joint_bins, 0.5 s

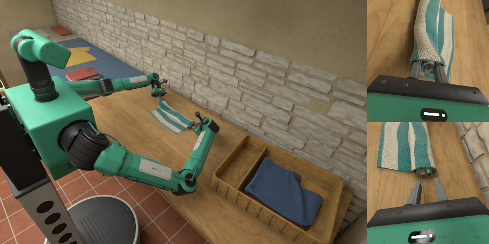R joints 47 31 -43 73 -89 58 -89, 747 -151 56, 31 76 -57, 88 -1 47, 29. L joints 65 18 -50 30 -77 94 -76, 752 183 47, -21 -76 -62, -94 0 33, 27. Torso joints 616. Base. Camera -72 -829 915, 56 55 -62, 72 -70 4

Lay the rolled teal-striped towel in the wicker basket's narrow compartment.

128 128 128 128 128 128 128 68 132 133 128 122 129 135 123 70 128 128 128 128
